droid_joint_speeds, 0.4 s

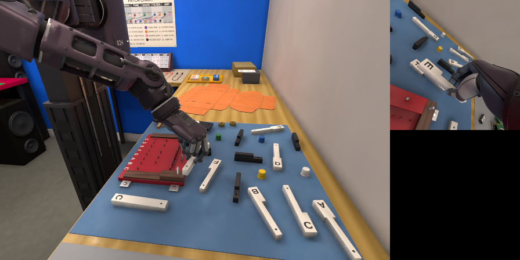R joints 91 84 -124 117 33 -43 74, 420 -362 94, -1 0 -100, 98 -19 -1, 8, tips 13 29 104, 20 49 105, 5 49 105, -9 35 47, -18 35 43. Torso joints 712. Base. Camera 487 -765 374, -13 88 -46, 99 14 -2

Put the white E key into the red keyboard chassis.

[0.04, 0.12, -0.05, 0.05, 0.84, 0.60, -1.76, 1.00, 0.000, 0.000, 0.000, 0.000, 0.000, 0.000, 0.000, 0.000, 0.000, 0.000, 0.000, 0.000, 0.000, 0.000, 0.000, 0.000, 0.000, 0.000, 0.000]
